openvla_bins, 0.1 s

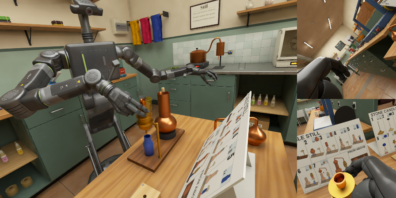R -23 40 557, 76 50 42, 31 28 -91, 49, tips 15 12 125, 23 76 126, 6 76 125, -10 43 56, -22 42 51. L 474 -131 1056, 59 78 -22, -20 40 89, 54, tips 15 -12 124, 24 -81 125, 7 -82 126, -10 -40 66, -22 -39 59. Base. Camera 446, -11 -94 -33

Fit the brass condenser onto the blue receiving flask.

128 130 129 128 128 128 92 128 128 128 128 128 128 128 128 128 128 128 128 128 128 128 128 128 128 128 128 128 143 128 128 128 128 128 128 128 128 128 128 128 128 128 128 128 128 128 128
